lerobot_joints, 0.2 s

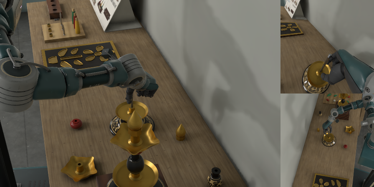R joints 65 70 -82 104 108 -45 -20, 474 -195 132, -22 23 -95, 71 70 1, 20, tips 15 22 124, 15 71 126, 6 43 66, -10 42 59, -22 40 53. Torso joints 723. Base. Camera 402 -1246 888, 7 81 -58, 100 -8 0
{"j1.pos": 64.9, "j2.pos": 70.3, "j3.pos": -81.9, "j4.pos": 103.9, "j5.pos": 108.0, "j6.pos": -44.8, "j7.pos": -19.7, "grip.pos": 21, "thumb_x.pos": 15.2, "thumb_y.pos": 21.7, "thumb_z.pos": 124.3, "index_x.pos": 15.5, "index_y.pos": 70.6, "index_z.pos": 125.6, "middle_x.pos": 6.4, "middle_y.pos": 43.3, "middle_z.pos": 65.7, "ring_x.pos": -10.0, "ring_y.pos": 41.5, "ring_z.pos": 58.6, "little_x.pos": -22.2, "little_y.pos": 40.4, "little_z.pos": 52.8, "t1.pos": 723.3, "forward.pos": 0.0, "left.pos": 0.0, "turn_left.pos": 0.0}

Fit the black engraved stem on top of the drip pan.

{"j1.pos": 69.4, "j2.pos": 71.8, "j3.pos": -78.2, "j4.pos": 105.0, "j5.pos": 109.7, "j6.pos": -51.9, "j7.pos": -16.6, "grip.pos": 38, "thumb_x.pos": 14.7, "thumb_y.pos": 11.1, "thumb_z.pos": 124.3, "index_x.pos": 15.0, "index_y.pos": 82.2, "index_z.pos": 125.6, "middle_x.pos": 6.4, "middle_y.pos": 42.5, "middle_z.pos": 71.6, "ring_x.pos": -10.0, "ring_y.pos": 40.5, "ring_z.pos": 63.5, "little_x.pos": -21.1, "little_y.pos": 39.5, "little_z.pos": 57.1, "t1.pos": 723.2, "forward.pos": 0.0, "left.pos": 0.0, "turn_left.pos": 0.0}
